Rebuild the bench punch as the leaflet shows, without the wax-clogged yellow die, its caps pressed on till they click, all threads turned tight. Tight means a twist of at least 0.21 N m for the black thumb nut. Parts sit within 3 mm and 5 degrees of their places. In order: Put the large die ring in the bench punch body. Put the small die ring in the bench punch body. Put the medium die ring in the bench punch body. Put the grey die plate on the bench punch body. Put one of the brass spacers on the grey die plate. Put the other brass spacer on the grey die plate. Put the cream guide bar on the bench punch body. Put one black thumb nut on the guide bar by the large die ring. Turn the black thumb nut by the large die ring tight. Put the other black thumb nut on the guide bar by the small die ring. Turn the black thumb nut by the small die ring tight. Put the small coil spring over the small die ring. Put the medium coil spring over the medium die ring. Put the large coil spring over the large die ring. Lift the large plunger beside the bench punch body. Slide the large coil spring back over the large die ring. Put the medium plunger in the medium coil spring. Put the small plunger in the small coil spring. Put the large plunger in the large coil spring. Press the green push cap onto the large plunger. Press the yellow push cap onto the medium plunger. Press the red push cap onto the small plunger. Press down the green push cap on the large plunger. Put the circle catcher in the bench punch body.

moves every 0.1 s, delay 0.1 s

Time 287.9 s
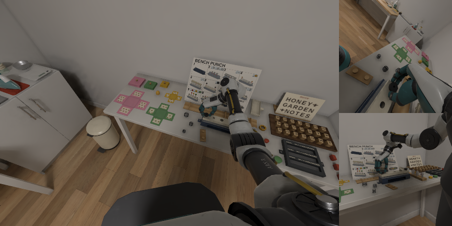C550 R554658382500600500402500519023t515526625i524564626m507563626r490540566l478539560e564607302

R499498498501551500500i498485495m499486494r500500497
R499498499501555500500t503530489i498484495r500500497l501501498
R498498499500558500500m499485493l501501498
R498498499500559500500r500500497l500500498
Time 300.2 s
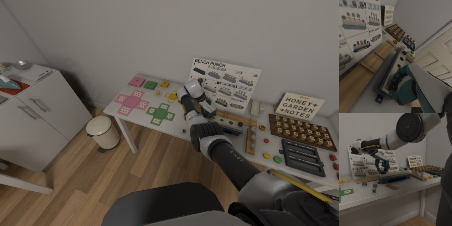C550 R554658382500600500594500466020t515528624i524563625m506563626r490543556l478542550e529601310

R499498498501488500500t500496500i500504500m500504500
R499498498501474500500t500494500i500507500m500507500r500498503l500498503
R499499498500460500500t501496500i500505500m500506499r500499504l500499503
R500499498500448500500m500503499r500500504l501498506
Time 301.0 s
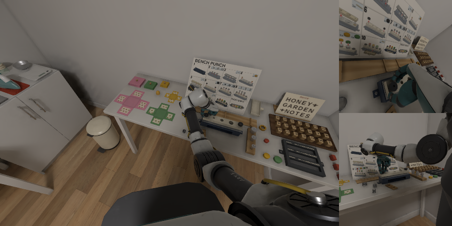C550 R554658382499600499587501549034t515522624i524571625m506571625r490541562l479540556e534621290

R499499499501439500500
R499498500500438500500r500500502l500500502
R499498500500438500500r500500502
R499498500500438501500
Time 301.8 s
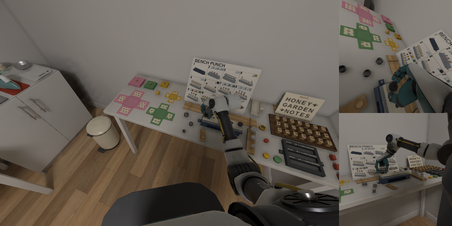C550 R554658382502600500450501587033t515522624i524571625m506571625r490541566l478540559e563621283

R500497500499444502500t500502500i499497500m500498500
R499497500499452502500t500505500i499495500m500495500
R498497499499463501500i500495500
R498497498500477500500t500505500i500495500m500495500
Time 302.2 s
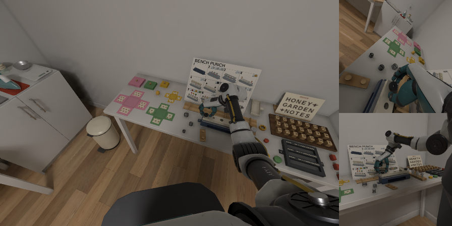C550 R554658382500600500406500534029t515524624i524568625m506569625r490540566l478540559e565610298

R499497498500489500500t500499500i500495500m500495500
R499498498500500500500i500494500m500495500
R500498498500508500500t500504499i500498499m500499499
R501498498500521500500t501518495i499494497m500495497r500500498l501500499
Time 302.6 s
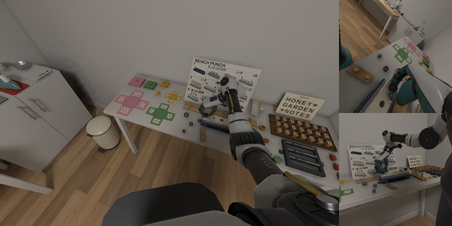C550 R554658382500600500401500515024t515525625i524563626m506564626r490540566l478540559e563606304

R501498498500535500500t502529490i498490496m499490495r500500497l501500497
R500498499500546500500t504531488i498485495m499486494
R499497499500551500500t504529489r500500497l501500497
R498497499500553500500i497484494m499485493r500500497
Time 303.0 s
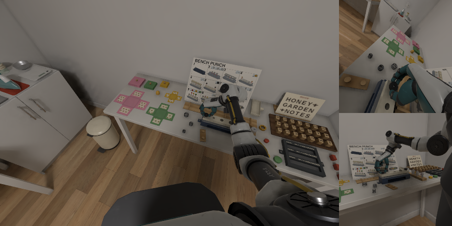C550 R554658381500600500414500551019t514530623i524564625m506564625r490540563l479540557e567614293

R498498499500554500500l500500498
R499498500501554500500t506528489r500500497l500500498
R499497500501555499500
R500497500500556499500t508529489i497486495m500486494r499501497l500501498
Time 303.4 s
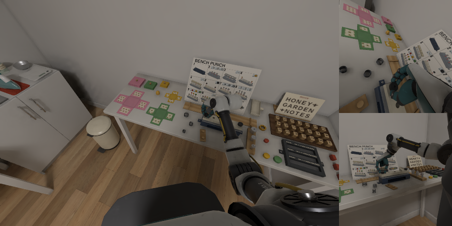C550 R554658382499600499466500594018t512530624i524562625m505564624r491540560l479540554e561623281

R500497499500557499500
R500497499500552499500
R500497499500542499500r500501499l500501498
R500497499500527499500
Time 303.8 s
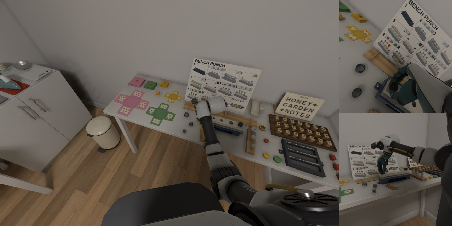C550 R554658382499600500535500594018t511530624i524562625m506564625r490541557l478541552e546626280

R501497499500513499500t511529489i497486495m500485493r500501499
R501497498
Rt513529489m499484493r500501499
hold
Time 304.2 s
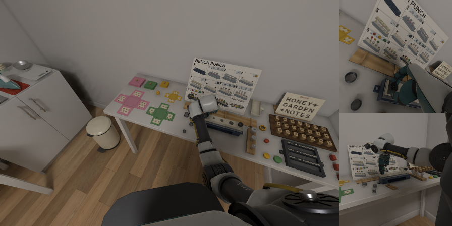C550 R554658382500600500556500583018t510530624i524562625m507564625r490542556l478542551e541625282

R500497498500503500500t514531487i497485494m498483492
R500497498500509500500
R500497498500516500500
R500497498500520499500t514532487i497484494
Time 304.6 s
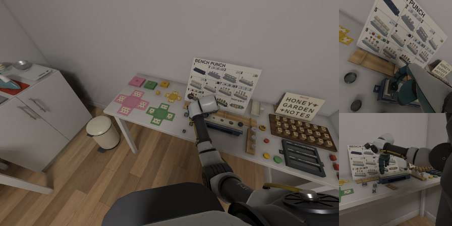C550 R554658382500600500559500581018t511530624i524562625m505564625r490543556l478542551e540625282

R500497498500520499500
R500497498500520500500
R501497498500519500500
Rt515532486
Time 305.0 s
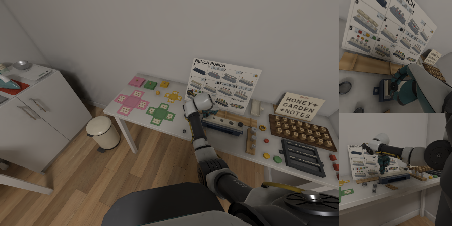C550 R554658382500600501577500564018t511530624i524562625m505564625r490543556l478542551e536623285

hold
R500497498499502500500
Rt516532486i496483494
hold
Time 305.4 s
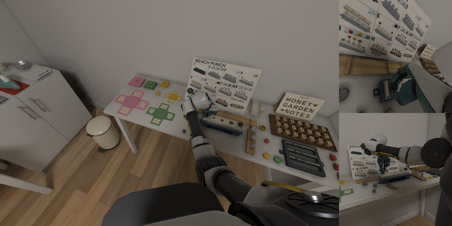C550 R554658382500600501583500556018t511530624i524562625m505564625r490543556l478542551e535622287

hold
R500497498500506500500t517532486i497483493
R500498498500513500500
R500498498500519500500
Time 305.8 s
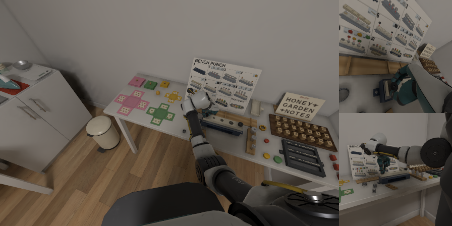C550 R554658382500600500584500555018t512530624i523562625m505564625r490543556l478542551e535622288

R500497498499521500500
R500497498499521500500
R500497498499521500500t518533485
R500497497500516499500
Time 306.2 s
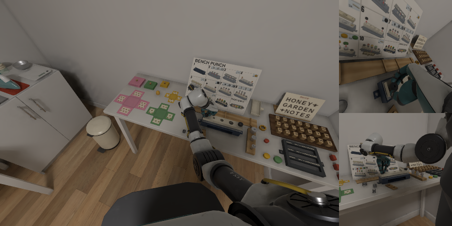C550 R554658382500600500594500534018t512530624i524562625m505564625r490543556l478542551e532618292

hold
R500498494499504500500t500522490i497485494m500481491
Rt490507497i498487495m500485494
Rt490507498
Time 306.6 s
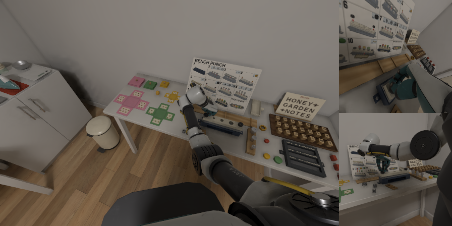C551 R555658381501600501598499520000t530553615i522557624m505559623r490543556l478542551e531616294

Rt491508497i499486495
Rt495507498i499486495m500489495
Rt493496503i500494498m500496498r500499502l500500502
Rt490479507i501505500m501507500r500498507l501499503
